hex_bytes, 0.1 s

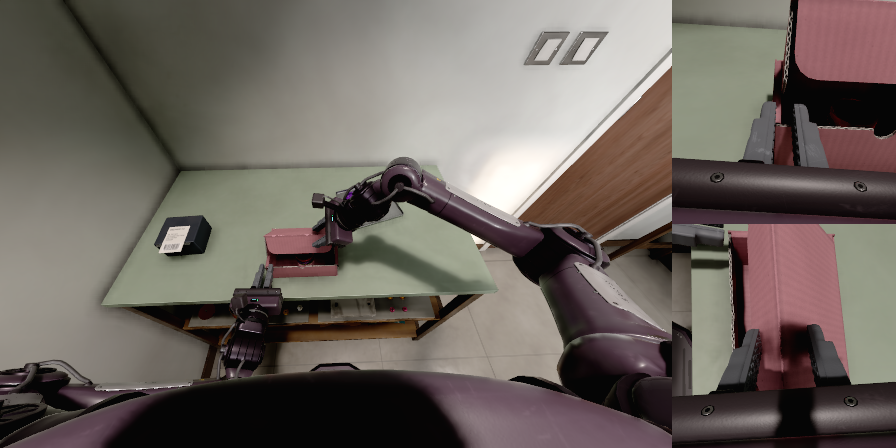R -50 500 346, -58 80 14, -4 -20 98, 37. L -191 563 279, -2 19 98, 100 2 1, 13. Base. Head -2 52. Camera 654, 0 79 61, 100 0 0

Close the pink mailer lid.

800800800800800800AC17F777A796800800800BA4800800800800800
